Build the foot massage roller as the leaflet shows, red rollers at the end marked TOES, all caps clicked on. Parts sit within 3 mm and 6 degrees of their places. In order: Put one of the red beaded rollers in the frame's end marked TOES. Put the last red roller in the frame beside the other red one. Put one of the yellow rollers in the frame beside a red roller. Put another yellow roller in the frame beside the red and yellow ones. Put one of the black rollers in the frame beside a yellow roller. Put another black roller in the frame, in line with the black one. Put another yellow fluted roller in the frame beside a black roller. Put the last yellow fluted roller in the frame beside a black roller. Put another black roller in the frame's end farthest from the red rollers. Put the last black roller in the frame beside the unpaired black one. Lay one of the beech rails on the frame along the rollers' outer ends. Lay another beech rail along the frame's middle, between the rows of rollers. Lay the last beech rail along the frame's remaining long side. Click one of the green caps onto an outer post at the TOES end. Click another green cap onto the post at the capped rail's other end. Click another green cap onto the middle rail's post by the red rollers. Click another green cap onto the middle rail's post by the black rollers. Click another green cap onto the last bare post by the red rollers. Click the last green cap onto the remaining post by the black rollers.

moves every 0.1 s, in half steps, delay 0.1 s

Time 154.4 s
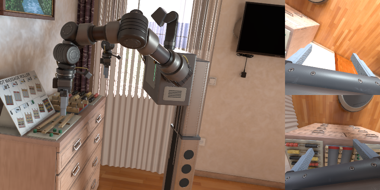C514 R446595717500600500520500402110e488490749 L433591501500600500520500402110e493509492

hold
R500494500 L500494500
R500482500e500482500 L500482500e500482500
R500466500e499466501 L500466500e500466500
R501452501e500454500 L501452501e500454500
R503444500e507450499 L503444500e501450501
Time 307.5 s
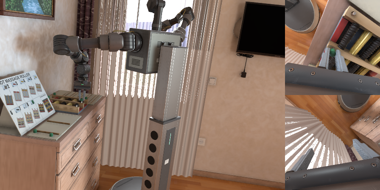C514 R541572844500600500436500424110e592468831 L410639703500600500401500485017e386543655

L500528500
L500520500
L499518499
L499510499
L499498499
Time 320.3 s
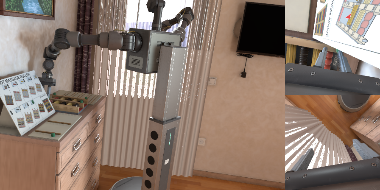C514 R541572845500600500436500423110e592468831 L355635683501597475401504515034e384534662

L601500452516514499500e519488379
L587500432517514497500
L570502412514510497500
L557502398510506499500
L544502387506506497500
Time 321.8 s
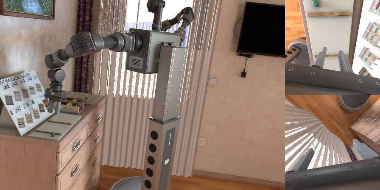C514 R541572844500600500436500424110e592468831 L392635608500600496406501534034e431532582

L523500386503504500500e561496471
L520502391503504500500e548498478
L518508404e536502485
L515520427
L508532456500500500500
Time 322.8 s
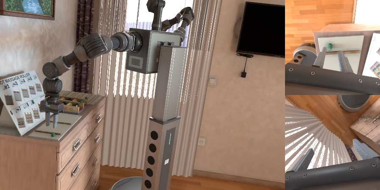C514 R541572844500600500436500424110e592468831 L398641577500600500407500536034e446532575

L500502500
L503514503
L508528506
L513544504
L511552503
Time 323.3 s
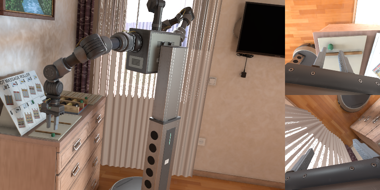C514 R541572844500600500436500423110e592468831 L399645577500600500407500536034e445533575

L507548502
L501534501
L500516500
hold
hold
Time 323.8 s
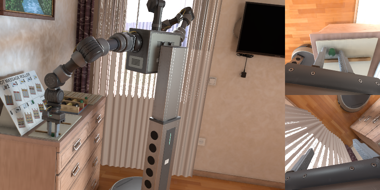C514 R541572844500600500436500423110e592468831 L400654578500600500407500536034e442537577

L503500500500500500466
L501500499
hold
hold
L500496500
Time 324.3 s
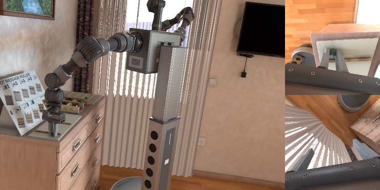C514 R541572844500600500436500424110e592468831 L400654578500600500407500536017e442537577

L500480500
L501458501e523484489
L501430507e540474484
L503414520
L505424554
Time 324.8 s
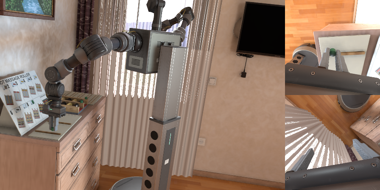C514 R541572844500600500436500424110e592468831 L400643579500600500407500536017e446534575

L507450588
L506472612
L507488616e473506510
L507494619e457510516
L510498616e445508523
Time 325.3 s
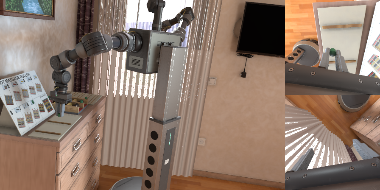C514 R541572844500600500436500424110e592468831 L402633606500600500407500536017e444531576

L510498616e435508530
L510500619
L508500618
L508500615
L507500616
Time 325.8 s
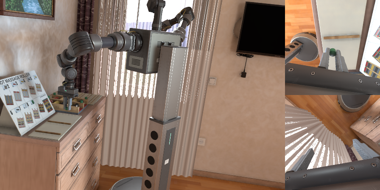C514 R541572844500600500436500424110e592468831 L404633632500600500407500536017e429532584

L510500616
L510500616
L508498615
L510500613e415502616
L508500606
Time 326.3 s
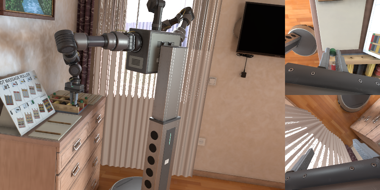C514 R541572844500600500436500424110e592468831 L406633662500600500407500536017e404533607

L506498584
L506498558
L504500530
hold
hold
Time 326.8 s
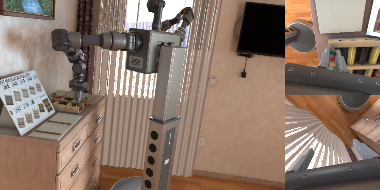C514 R541572844500600500436500423110e592468831 L408633679500600500407500536017e391534628

hold
hold
L497506500
L497516497
L497526497
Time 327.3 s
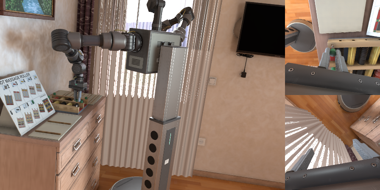C514 R541572844500600500436500424110e592468831 L407634678500600500407500536017e391534628

L500530497
L500532500
L499532499
L500530500
L500526500
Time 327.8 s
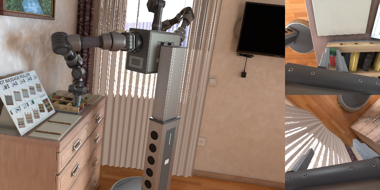C514 R541572844500600500436500424110e592468831 L407642678500600500407500536017e391538629

L499518501
L497514500501500499500
L497502500
L497492500
L497490500
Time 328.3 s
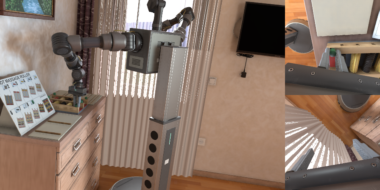C514 R541572844500600500436500424110e592468831 L407643678501600500407501536017e391539629

hold
L499490501
hold
hold
L500490503501500501511
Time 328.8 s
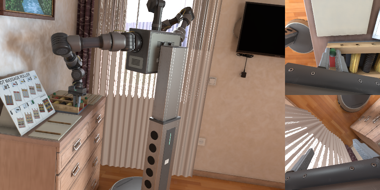C514 R541572844500600500436500424110e592468831 L407643678501600500407500536017e391539629

hold
hold
L501496499
L501492499e499490504
L499476499
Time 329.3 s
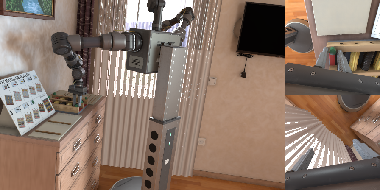C514 R541572844500600500436500424110e592468831 L407641678500600501407500536028e392538628

L500450500
L501424499
L496416484499500499532
L488424456
L481444429
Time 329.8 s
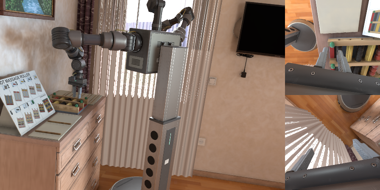C514 R541572844500600500436500424110e592468831 L406623675500600501407500536036e395529620

L477466411499500501500
L477486416
L484496435
L489498463
L495498486
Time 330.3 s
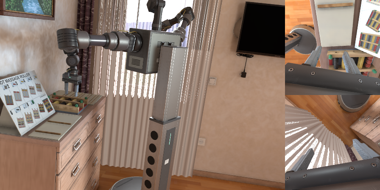C514 R541572844500600500436500424110e592468831 L401619657500600501407500536060e408530600

hold
hold
hold
hold
hold
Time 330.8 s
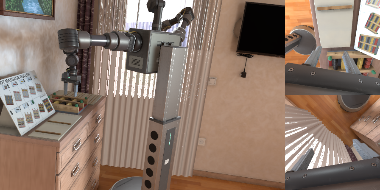C514 R541572844500600500436500424110e592468831 L401619656500600500407500536060e409530600

L507500485
L515500463
L526500438
L531500425
L531500431
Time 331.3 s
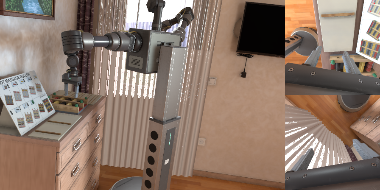C514 R541572844500600500436500423110e592468831 L405619648500600500407500536060e415531594

L522500448
L510500473
hold
L499500501
L500500500
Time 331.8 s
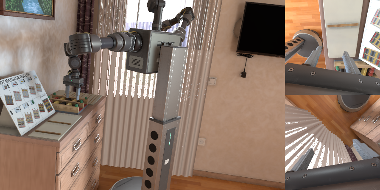C514 R541572844500600500436500424110e592468831 L408619639500600500407500537060e427533584

hold
hold
hold
hold
L500500500
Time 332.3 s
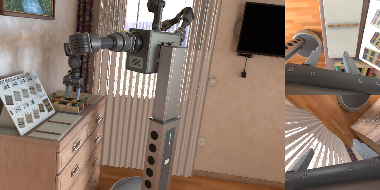C514 R541572844500600500436500424110e592468831 L409619639500600500407500536060e427533584

hold
hold
hold
hold
hold
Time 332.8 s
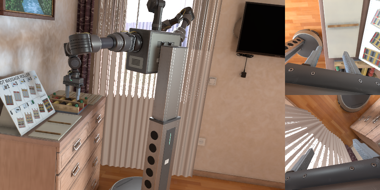C514 R541572844500600500436500423110e592468831 L409619638500600500407500536060e428533584

hold
hold
hold
hold
hold
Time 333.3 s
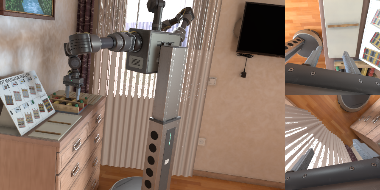C514 R541572844500600500436500424110e592468831 L409619639500600500407500536060e428533584

hold
hold
hold
hold
hold
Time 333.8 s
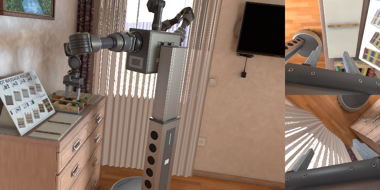C514 R541572844500600500436500424110e592468831 L409619638500600500407500536060e428533584

done
